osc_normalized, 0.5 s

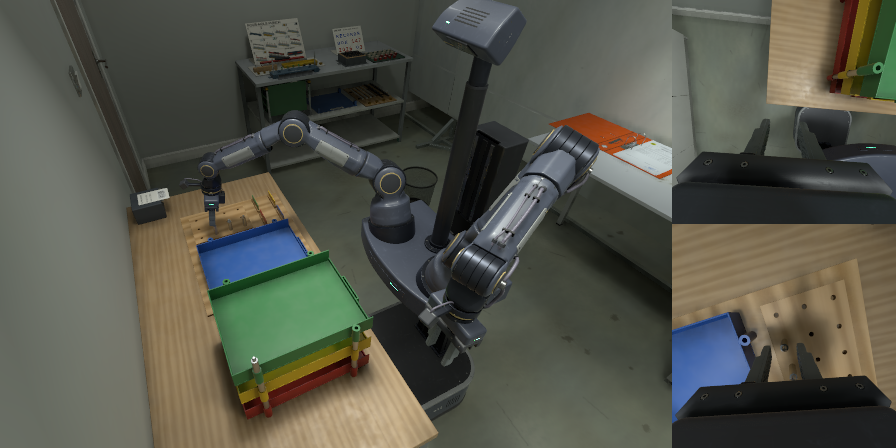R 609 -486 92, 17 -3 -99, -21 -98 0, 36. L 302 380 280, 14 0 -99, 0 -100 0, 40. Base. Camera 680 663 977, -34 -68 -65, -90 44 0

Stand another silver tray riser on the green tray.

[0.004, -0.003, -0.266, 0.000, 0.000, 0.000, 0.35, 0.000, 0.002, -0.001, 0.000, 0.000, 0.000, 0.28, 0.000, 0.000, 0.000]
